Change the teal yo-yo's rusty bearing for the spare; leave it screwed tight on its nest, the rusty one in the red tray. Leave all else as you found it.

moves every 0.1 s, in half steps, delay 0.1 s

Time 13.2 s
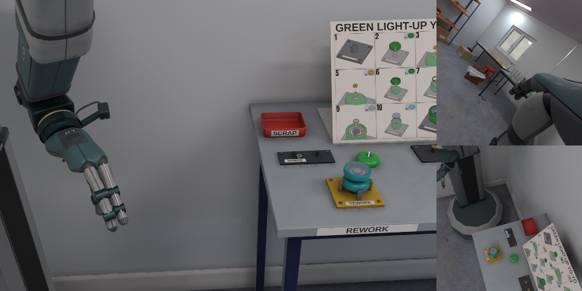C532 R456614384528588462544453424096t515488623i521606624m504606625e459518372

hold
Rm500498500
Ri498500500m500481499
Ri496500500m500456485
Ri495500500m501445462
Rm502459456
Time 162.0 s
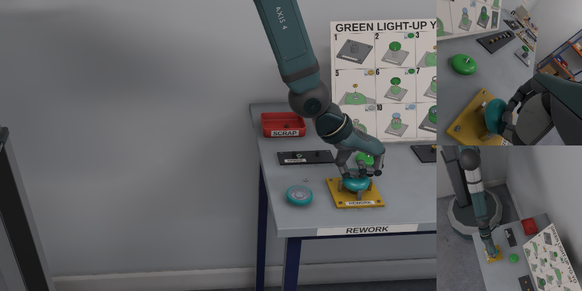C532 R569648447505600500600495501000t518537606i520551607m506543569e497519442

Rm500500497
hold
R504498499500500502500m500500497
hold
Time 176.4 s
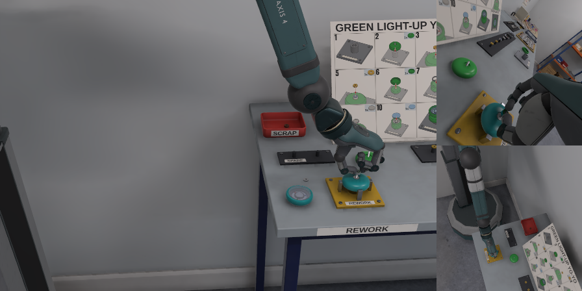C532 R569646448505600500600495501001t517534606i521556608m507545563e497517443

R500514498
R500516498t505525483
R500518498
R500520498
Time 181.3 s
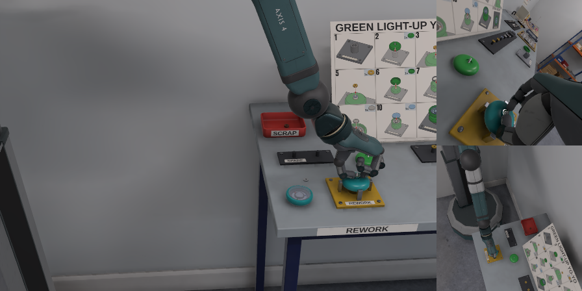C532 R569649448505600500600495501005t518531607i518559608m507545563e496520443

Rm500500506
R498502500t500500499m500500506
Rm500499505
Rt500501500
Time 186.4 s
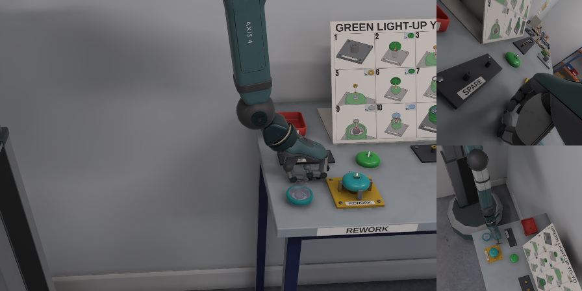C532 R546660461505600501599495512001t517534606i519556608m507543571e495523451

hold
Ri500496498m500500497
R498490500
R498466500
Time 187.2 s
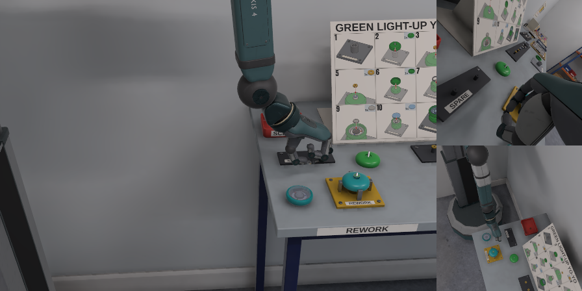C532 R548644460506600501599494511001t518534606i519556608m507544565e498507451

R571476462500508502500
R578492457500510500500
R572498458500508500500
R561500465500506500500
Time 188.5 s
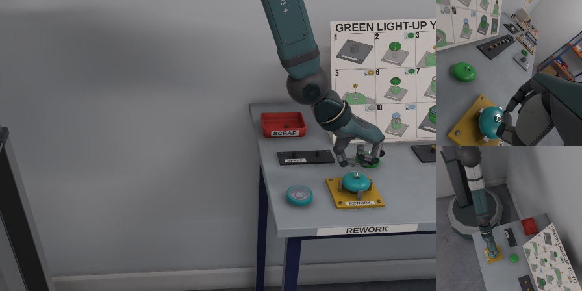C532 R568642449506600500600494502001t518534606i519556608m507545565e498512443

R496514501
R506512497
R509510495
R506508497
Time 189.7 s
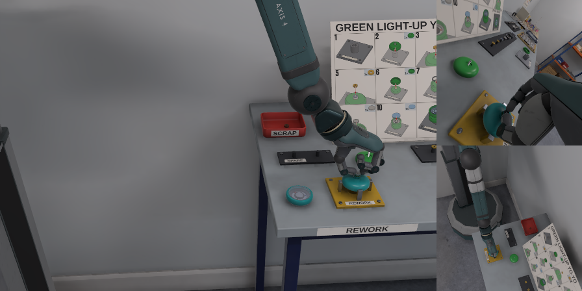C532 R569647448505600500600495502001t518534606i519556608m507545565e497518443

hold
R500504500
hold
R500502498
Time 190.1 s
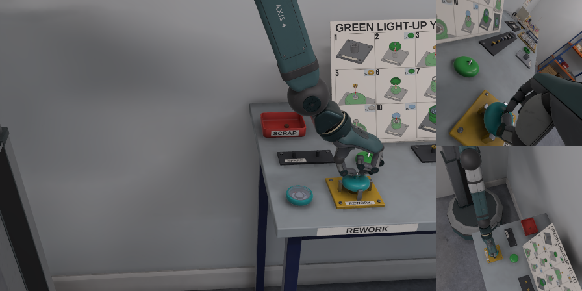C532 R569648448505600500600495502001t518534606i519556608m507545565e497518443

hold
R500500500
hold
hold
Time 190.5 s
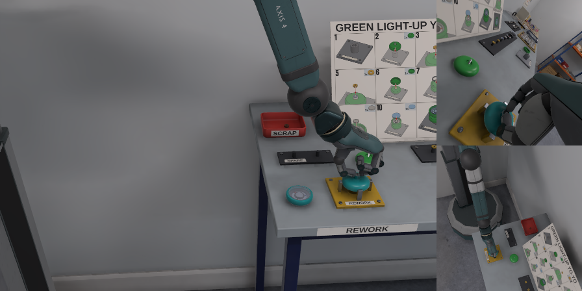C532 R569648448505600500600495502001t518534606i519556608m507545565e497519443

Rt499502499i500498499
Rt501500500i500499500
Rt500498500i500502500
Rt500495500i499505500
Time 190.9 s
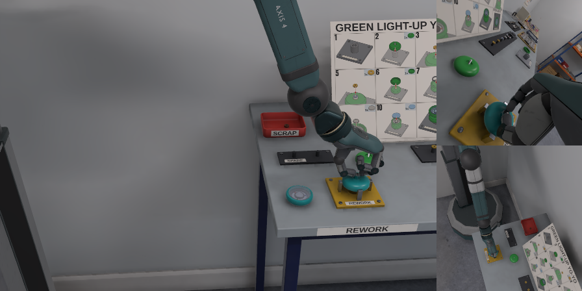C532 R569648448506600500600495502001t518534606i519556608m507545565e497519443

Rt500493502i499509500m500500502
Rt500497500m500499505
Rm500500506
Rm499500506
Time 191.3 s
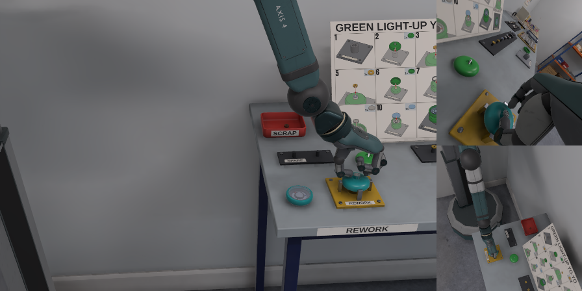C532 R569648448506600500600495502011t518528607i518564608m507544568e497519443

Rm499500504
Rm500500503
Rt499500500
Rm500500501
hold
R500492500
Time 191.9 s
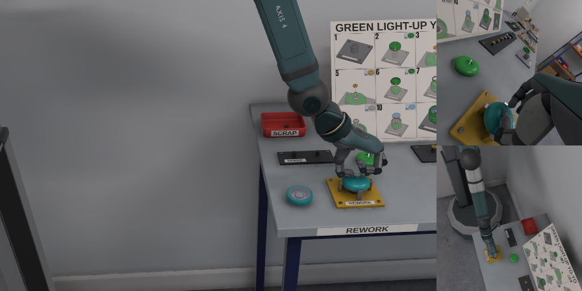C532 R569648448505600500600495502010t518529606i518565608m506544574e497519443

R500478500
R500468500
R500466502
R500474502
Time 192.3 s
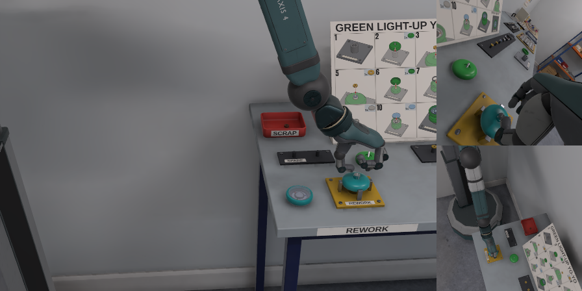C532 R569644448506600500600494502010t517529606i518565608m506544574e498514443

R500488500
hold
hold
hold
Rt500500501i499501502
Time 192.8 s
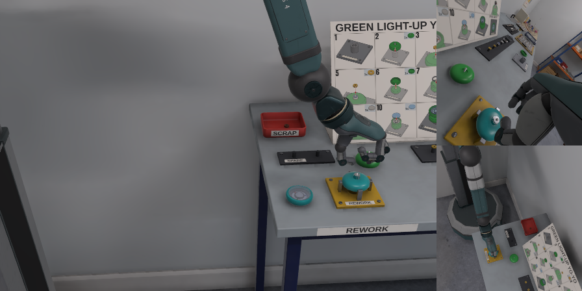C532 R569640448505600500600495502010t517529606i518565608m506544574e498510443

Rt501494509i498509510
Rt501479517i497524517
Rt500468516i497532513
Rt498467507i500526505
Rt497480500i501516498
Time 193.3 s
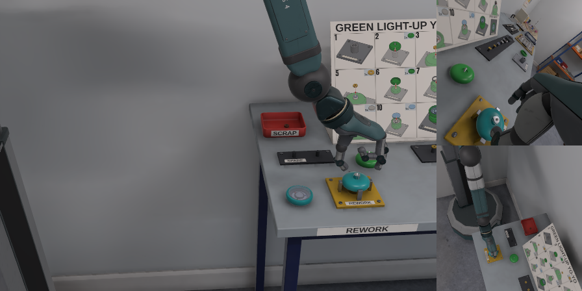C532 R569640448505600500600495502051t518503625i514595626m506544574e498510443

Rt498490498
hold
hold
R486498500492490499500t499511501i500492501
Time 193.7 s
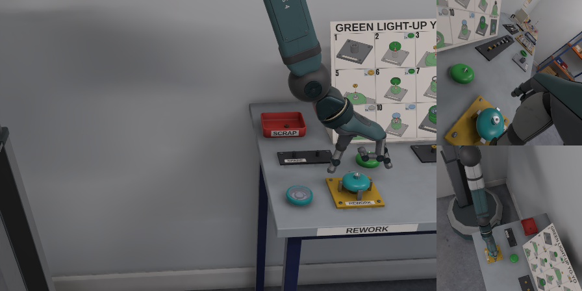C532 R569640448505600500600495502071t515488623i515605624m506544574e498510443

R470496500484480498500t500511501i500489501
R462494499480476498500t500507501i500489501
R464496498480476498500t500505500i500497499
R464496498480474496500i500498500
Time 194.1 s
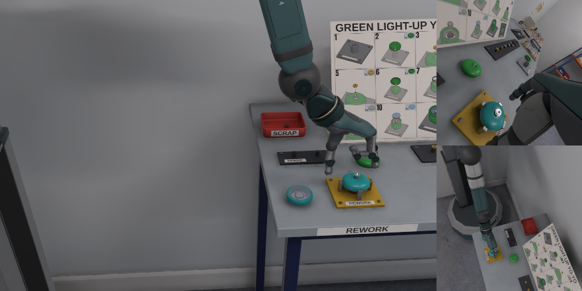C532 R564639448507599491599494515055t515498624i515594626m506544574e499507444

R462496499478474495500t500505500i500498500
R464496500478474497500t500499500i501500500
R464498500480476498500t500504500i500496500m500500499
R462498499480476498500t500500499i500500499m500500501
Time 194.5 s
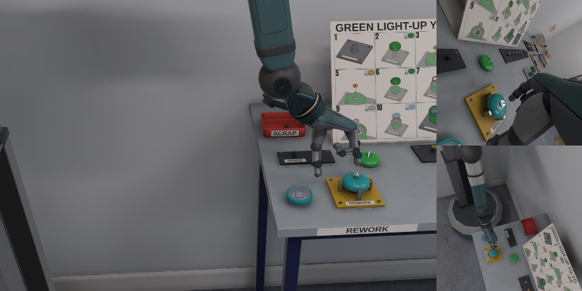C532 R555638447514596475593495537052t515501625i515592626m506544574e499503445

R458502499480476498500t500500499i499500500
R450520496482480496500t500498500i500502500m500500501
R440536493488486497500
R448540494494494499500
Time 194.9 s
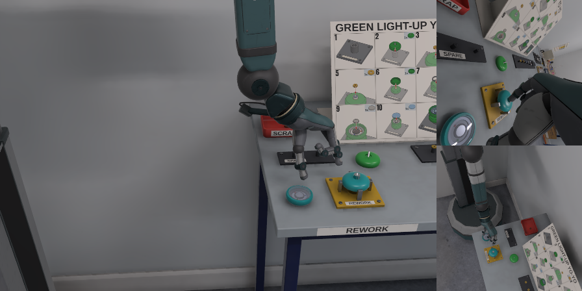C532 R547640446521592466586499551051t515502624i515592625m506544575e499503446

R462536495
R480522498
hold
hold
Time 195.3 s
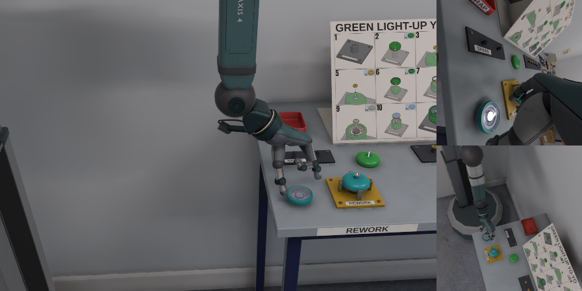C532 R538647445522591464585500553051t515501624i515592625m506544575e498510446

hold
R500518500
R500536502
R500538502
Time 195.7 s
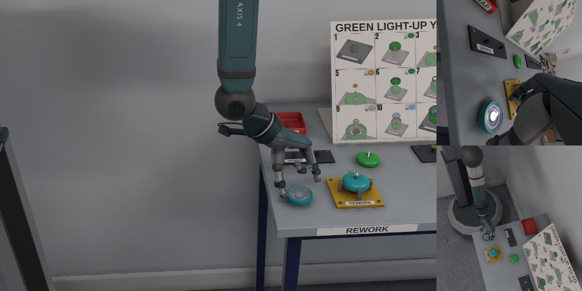C532 R538651445522591464585500553051t515501624i515592625m506544575e498513446

R500530500
R498516500
hold
R500500502500498500500
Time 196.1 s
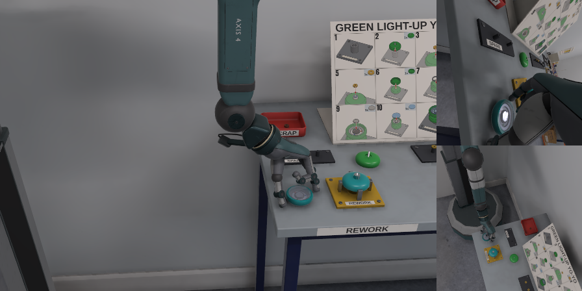C532 R538655445522591464585500553051t515501624i515592625m506544575e497518446

hold
R500500500500500500500t500505500i500495500
hold
Rt500505500i500495500
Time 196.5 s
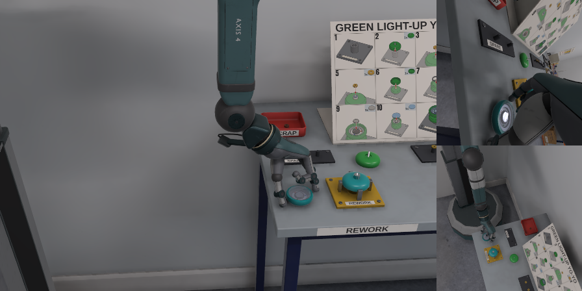C532 R538655446522591464585500553048t515504624i515589625m506544575e497518446

Rt500505500i500495500
Rt500505500i500495500
Rt500504500i500495500
Rt500504500i500495500
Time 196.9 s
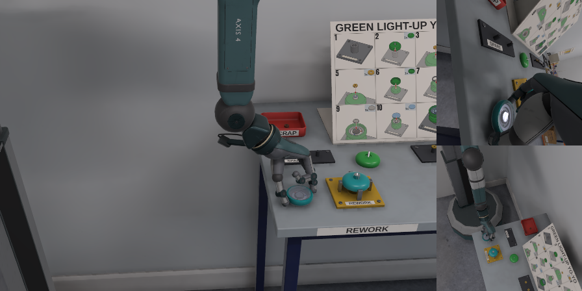C532 R538655445522591464585500553039t515510624i515583625m506544575e497518446

Rt500504500i500495500
Ri500495500
Rt500502500i500497500m500500499
Rt501507499i501493499m500500497
Rt501512499i501488499
Rt500513499i501488498m500500497
Rt500514499i501486498m500500497
Ri501486498m500500497
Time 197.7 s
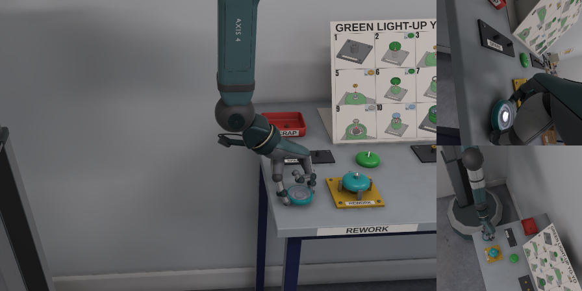C532 R538655445522591464585500553033t515513624i515578625m506544571e497518446

Rm500500497
Rm500500497
R500496500
R500480500m500500497
R500460500
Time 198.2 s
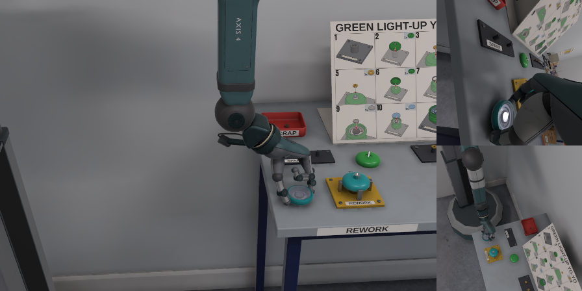C532 R538653445522591464585500553033t515513624i515578625m506544566e497516446

R504438500t500515498m500500497
R510428501
R534440504500498500500
R560460507t501514498m500501499
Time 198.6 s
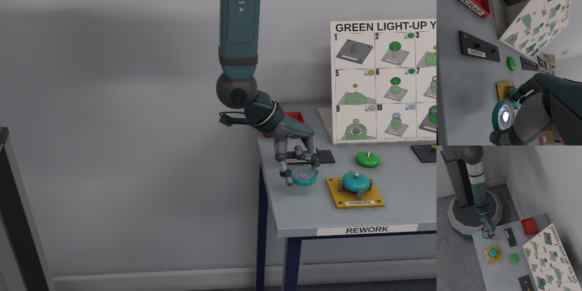C532 R540641446523591464585500553033t515513624i515578625m506544564e499505446

R577480510500498500500
R583494510
R581500512500498500500
R577500514
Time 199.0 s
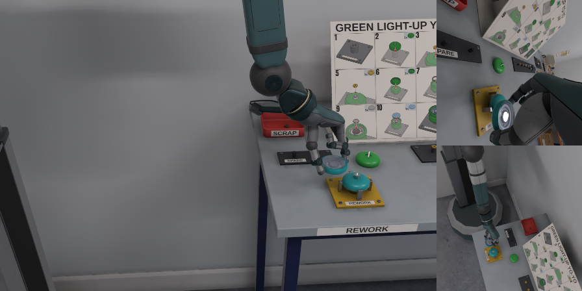C532 R559637448523590464584500555034t515513624i515578625m506545563e499504447

R559508511
R537514507
R518510504
R506502503
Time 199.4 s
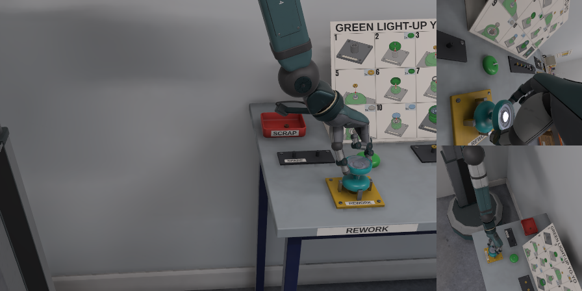C532 R569639450523591464584500555034t515513624i515578625m506545563e498510447

hold
hold
hold
R498506500
R498512498
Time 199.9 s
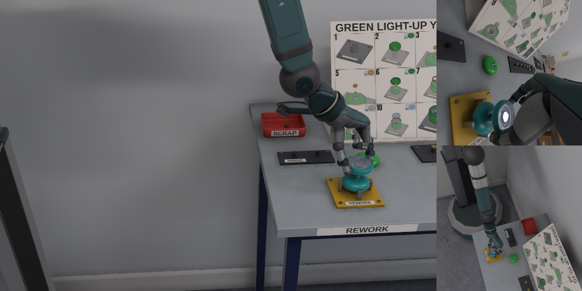C532 R568640450523591464584500555034t515513624i515578625m506545563e498510447

R498516498
R500514500
hold
R500502500
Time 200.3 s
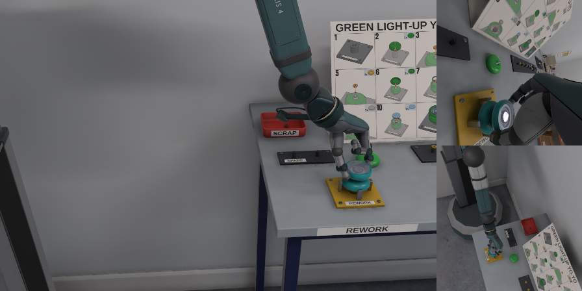C532 R568643450523590464584500555034t515513624i515578625m506545563e498513447

R500502500
hold
R500502500504506502500
R505500495527534513500
R507498491550564522500
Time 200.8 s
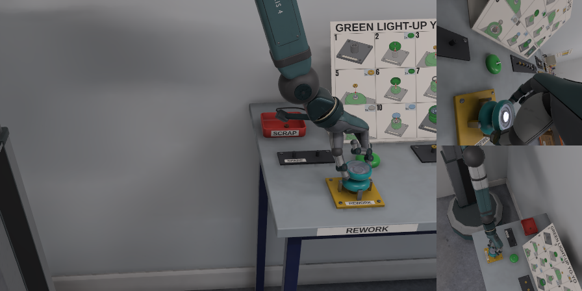C532 R568643450520592467586500551034t514513624i515578625m506545563e498513447

R507498489562582518500
R504500486563586510500
R499502488563586498500
R496504487564584488500
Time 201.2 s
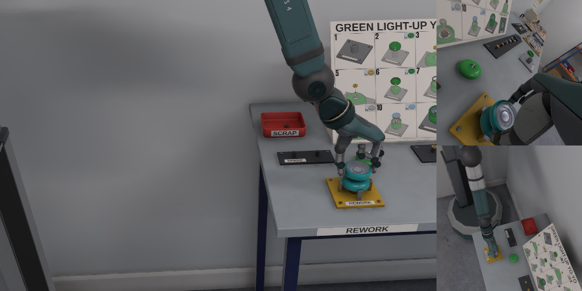C532 R569642449501600507600499492034t514513624i515578625m506545563e498513443

R491506489565578476500
R489508491567572466500
R489510493566562454500
R489512493563548447500
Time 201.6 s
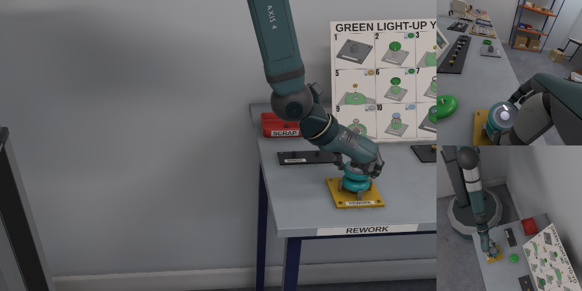C532 R568643448535582545579499439034t514513624i515578625m506545563e496520440

R491508495541528463500
hold
hold
R500500500500500498500
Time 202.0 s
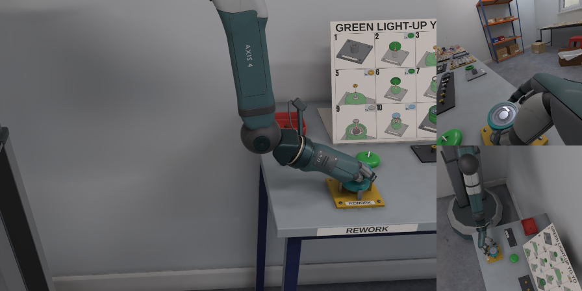C532 R568643448559560554567500426034t514513624i515578625m506545563e494529440

hold
hold
R500498500498500502500t502511500i501489499
R500496500498498502500t500504500i500496500
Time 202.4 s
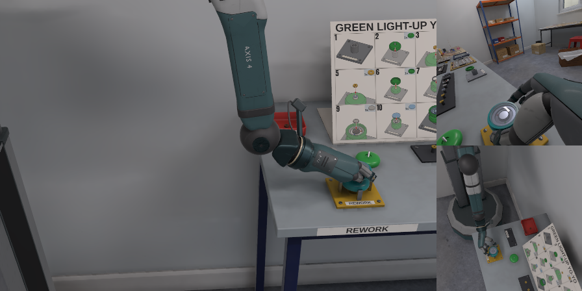C532 R568643448560560554567500426034t514513624i515578625m506545563e493529440

R500496502498498502500t500499500i500501500
R500496502493496505500t500497500i500503500
R506494503475484523500t500495500i500504500
R510492503457470539500t501493500i501507500m500499505
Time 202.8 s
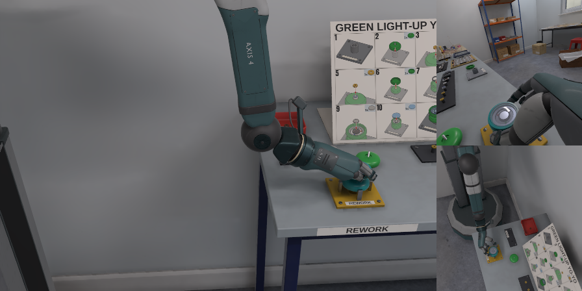C532 R567643448555566552570499428037t514511624i515582625m506545563e495524440

R509492505448458542500t501496500i500506500m500499506
R507492505447448538500t501499500i500503500m500500506
R509492507446442530500m500500506
R507496507447438522500m500500505
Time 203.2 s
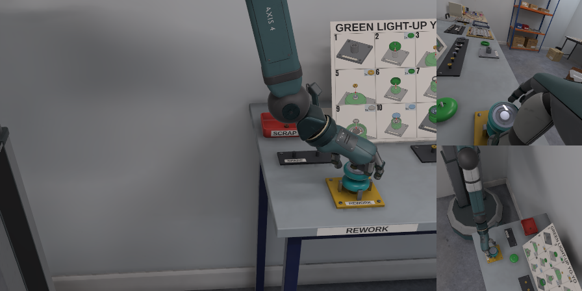C532 R568642448521591536587499451044t515506624i515587626m506544568e498514441

R505498509448434514500
R503498510449432508500m500500502
R501500510450430500500
R497500510450432494500
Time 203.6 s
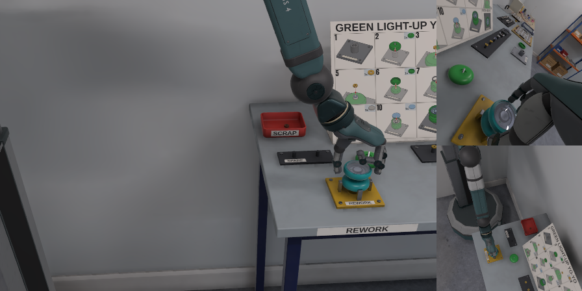C532 R568642449501600498600500506044t515507624i515587626m506544574e498512444

R495502509449432486500
R493502509450434478500
R489506507449440472500
R489508505448444463500
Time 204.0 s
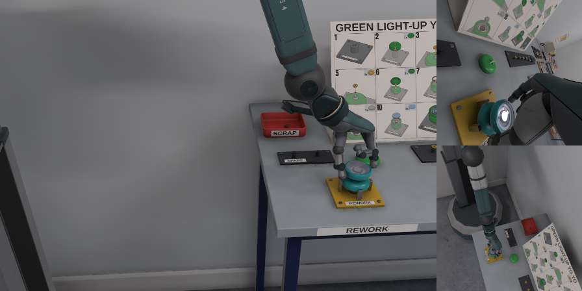C532 R568642449518593468587499549044t515507624i515587626m506544574e498512447

R490508503449452455500
R490508503454462452500
R494504501472478468500
R498502500489492489500
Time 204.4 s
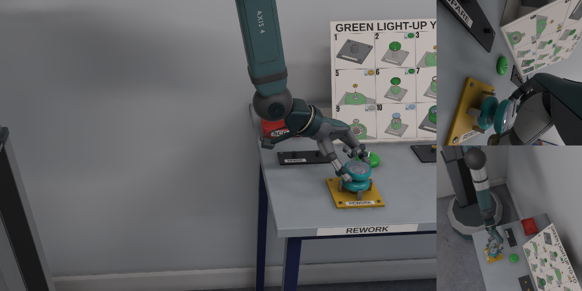C532 R567643450561562451562500578044t515507624i515587626m506544574e495522449

hold
hold
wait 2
R500500500502502500500t500505500i500496500
R500500500504502502500
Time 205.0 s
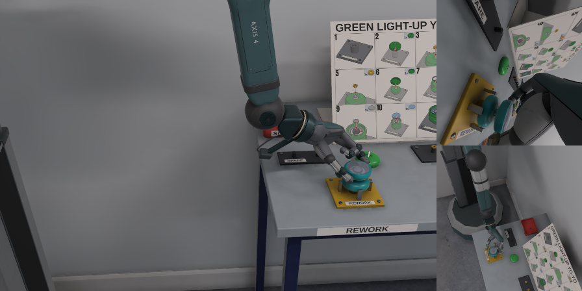C532 R567643450563560451561500579044t515507624i515587626m506544574e495523449

R500500500503502504500i500496500
R500498500503502504500t500504500i500496500
R500498498503502504500i500495500
R502498498503502504500t500503500i500495500
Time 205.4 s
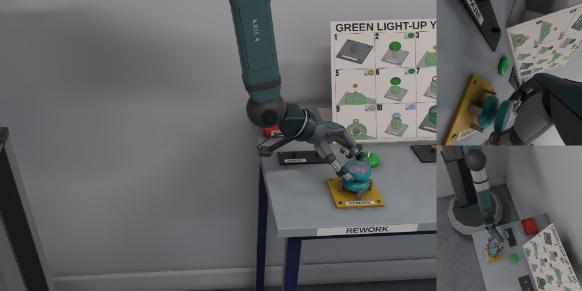C532 R567643450561563451563500578036t515512624i515582626m506544574e496521449

R502498500504502502500t500501500i500498500
R502498498509506507500t500506500i500494500m500500499
R508496497531526530500t500511499i501489499m500500497
R513492496554548549500t501513498i501487498
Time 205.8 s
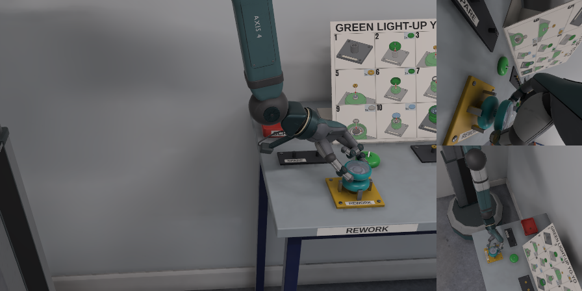C532 R567643450554570453567499575034t515513624i515580626m506544573e497517449

R513490492566566551500t502515498i502486498m500500497
R511494491568578541500m500500497
R509496491567586526500i501486498m500500497
R503498488567590514500m500500497
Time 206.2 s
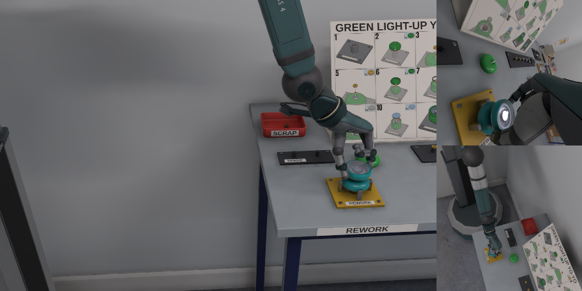C532 R568642449508598480595499531033t514514624i516579625m506544569e498512445

R499500488566590502500
R497502488568588490500m500500497
R493504489569584476500
R489506491569576466500m500500497
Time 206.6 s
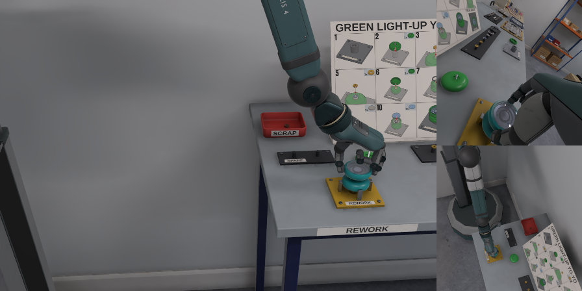C532 R568642449507597522596499471033t514514624i515579625m506544567e498512442

R489508493570566452500
R489510495565552446500
R491506495541528461500t503514498m500501499
R496502498516510484500
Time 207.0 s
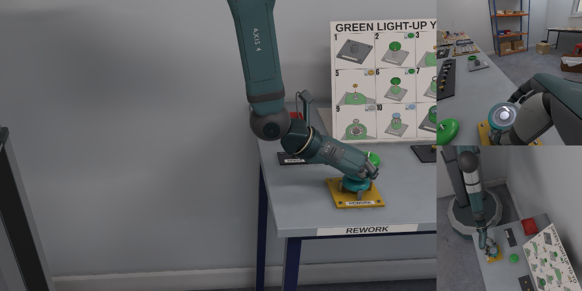C532 R568643448553567552570500429033t514514624i515579625m506544564e495525440

hold
hold
R500500500498500502500t503510499i501490499
R500500500498498502500t501504500i500497500
